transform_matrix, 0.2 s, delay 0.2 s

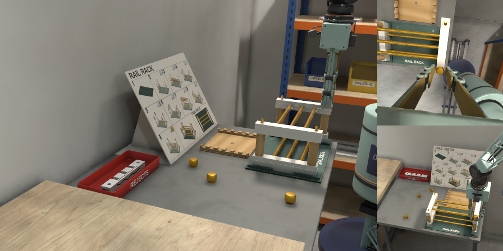R 395 -139 968, 0 0 -100, -94 -33 0, 37. Base. Camera 1700 452 1316, -69 -65 -32, -69 72 3
matrix: 0.327 -0.945 0.000 0.395 -0.945 -0.327 0.000 -0.139 0.000 0.000 -1.000 0.968; gripper: 0.037
base: 0.000 0.000 0.000

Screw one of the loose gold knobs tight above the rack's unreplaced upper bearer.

matrix: 0.690 -0.724 0.000 0.395 -0.724 -0.690 0.000 -0.139 0.000 0.000 -1.000 0.968; gripper: 0.016
